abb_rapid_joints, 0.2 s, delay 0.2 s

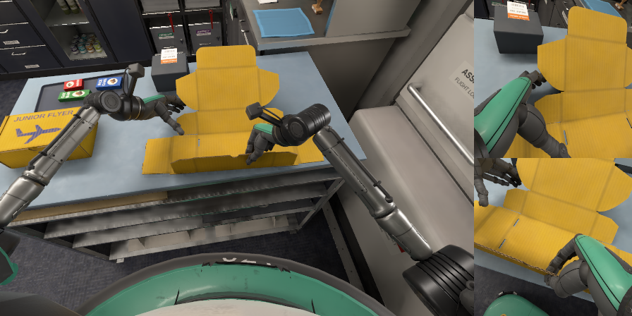R joints 18 21 -36 106 34 -74 43, 411 -3 47, -31 40 -86, 95 16 -27, 0, tips 14 33 123, 18 44 121, 6 46 124, -10 43 56, -22 42 51. L joints 17 38 -21 89 65 -52 42, 524 189 57, -4 -76 -65, -93 -20 30, 96, tips 15 31 111, 21 -125 110, 4 -127 110, -13 -127 108, -29 -120 90. Torso joints 363. Base. Head 4 56. Camera 81 5 557, 54 4 -84, 7 -100 0
T_ROB_R: MoveAbsJ [17.9,21.2,-36.2,105.7,33.7,-74.3,43.1], vmax, fine, tool0;
T_ROB_R: g_MoveTo 0.0;
T_ROB_R: Set_thumb [13.9,32.6,123.2];
T_ROB_R: Set_index [18.2,44.4,121.4];
T_ROB_R: Set_middle [6.1,46.3,123.6];
T_ROB_R: Set_ring [-10.2,43.0,55.6];
T_ROB_R: Set_little [-22.0,41.8,50.8];
T_ROB_L: MoveAbsJ [17.2,38.2,-20.7,88.9,65.3,-51.8,42.1], vmax, fine, tool0;
T_ROB_L: g_MoveTo 96.0;
T_ROB_L: Set_thumb [15.0,30.6,111.1];
T_ROB_L: Set_index [20.6,-125.4,109.9];
T_ROB_L: Set_middle [4.1,-126.6,110.5];
T_ROB_L: Set_ring [-12.6,-127.3,107.7];
T_ROB_L: Set_little [-28.9,-119.5,89.8];
Set_torso [363.0];
Set_base [0.0,0.0,0.0];
Set_head [3.8,56.0];

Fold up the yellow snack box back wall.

T_ROB_R: MoveAbsJ [18.2,20.8,-36.6,104.6,33.6,-74.7,43.1], vmax, fine, tool0;
T_ROB_R: Set_thumb [17.1,61.8,111.1];
T_ROB_R: Set_index [20.0,39.2,118.0];
T_ROB_R: Set_middle [4.2,33.2,115.5];
T_ROB_R: Set_ring [-10.6,42.2,56.2];
T_ROB_R: Set_little [-21.3,41.1,51.0];
T_ROB_L: MoveAbsJ [9.6,36.5,-21.4,99.4,55.3,-48.0,54.0], vmax, fine, tool0;
T_ROB_L: g_MoveTo 95.6;
T_ROB_L: Set_thumb [15.0,21.4,116.7];
T_ROB_L: Set_index [20.7,-119.5,113.3];
T_ROB_L: Set_middle [4.1,-124.6,111.5];
T_ROB_L: Set_ring [-12.7,-127.5,107.5];
T_ROB_L: Set_little [-29.5,-122.0,86.7];
